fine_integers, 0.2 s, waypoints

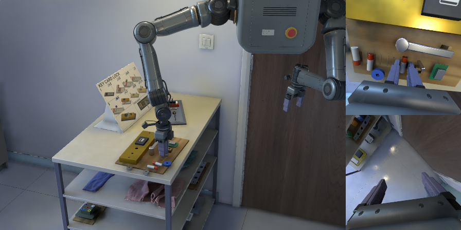R 235 -176 107, 9 7 -99, 63 -78 1, 94. L -150 481 29, 0 0 -100, 95 -31 0, 23. Base. Camera -1853 307 1040, 90 7 -43, 7 -100 -1
23503,-17599,10676,-29274,-10399,-1718,9400,-15047,48117,2910,25456,18396,13,2300,0,0,0

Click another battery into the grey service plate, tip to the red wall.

23511,-17541,10661,-29271,-10399,-1726,9400,-15005,48078,2355,25471,18398,16,2300,45,-76,4
